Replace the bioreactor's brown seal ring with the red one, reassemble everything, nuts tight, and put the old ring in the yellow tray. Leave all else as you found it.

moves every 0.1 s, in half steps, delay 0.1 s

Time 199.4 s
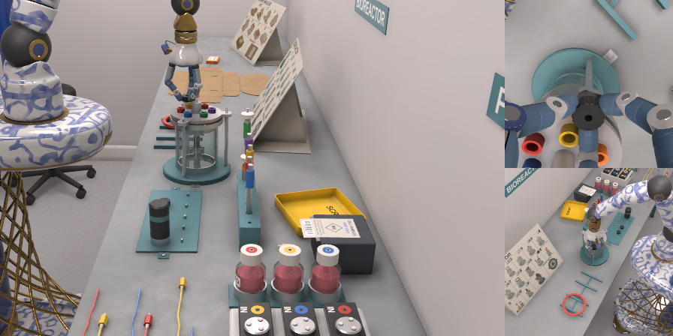C524 R460617631500600500588500548021t500481646i516509646m484509646e400502613

R500500500502378501500e509498482
R500500500499380502500
R499500502499380502500
R500500500502380501500
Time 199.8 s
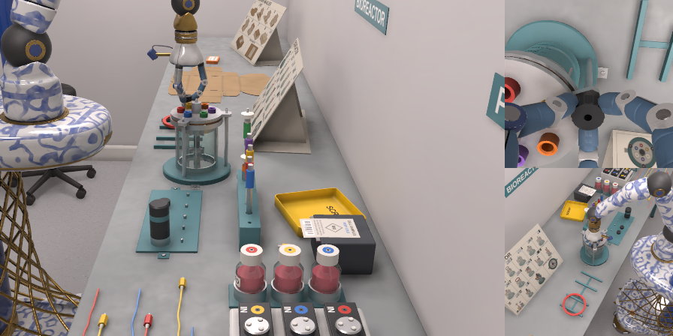C524 R460617631500600500518500598021t500481646i516508646m484509646e402501609

R500500500502378501500
R499500502500378500500
R499500502500380500500
R500500500502380501500e508500486
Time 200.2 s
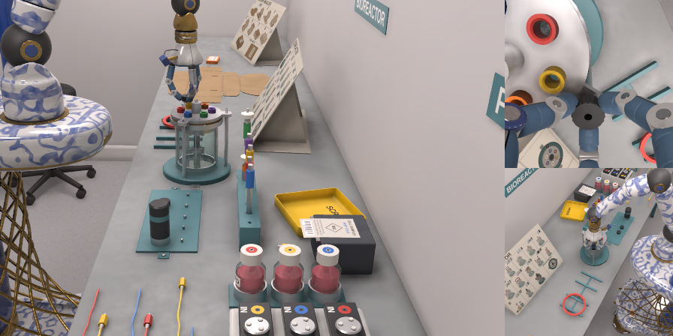C524 R460617631500600500435500576021t500481646i517508646m485509646e404501604

R500500500501380503500
R500498500500380500500
R500494500500382500500t500513494i484492492m513492493
R500494500500400500500
